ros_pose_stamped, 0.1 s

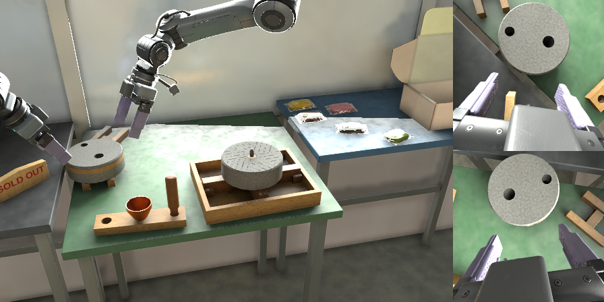R 315 54 837, -15 45 -88, 95 31 0, 94. L 232 232 838, 25 -40 -88, -84 -53 0, 94. Base. Camera -728 40 1346, 84 -20 -51, -25 -97 -2
right_pose: {position: {x: 0.3151, y: 0.0541, z: 0.8370}, orientation: {x: -0.568, y: -0.786, z: -0.143, w: 0.196}}
right_gripper: {position: 0.0940}
left_pose: {position: {x: 0.2321, y: 0.2322, z: 0.8376}, orientation: {x: 0.850, y: -0.468, z: 0.211, w: 0.117}}
left_gripper: {position: 0.0936}
base: {forward: 0.0000, left: 0.0000, turn_left: 0.000}

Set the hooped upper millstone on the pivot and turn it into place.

right_pose: {position: {x: 0.3142, y: 0.0572, z: 0.8300}, orientation: {x: -0.568, y: -0.786, z: -0.143, w: 0.196}}
left_pose: {position: {x: 0.2335, y: 0.2291, z: 0.8301}, orientation: {x: 0.850, y: -0.468, z: 0.211, w: 0.117}}
base: {forward: 0.0001, left: 0.0000, turn_left: 0.000}
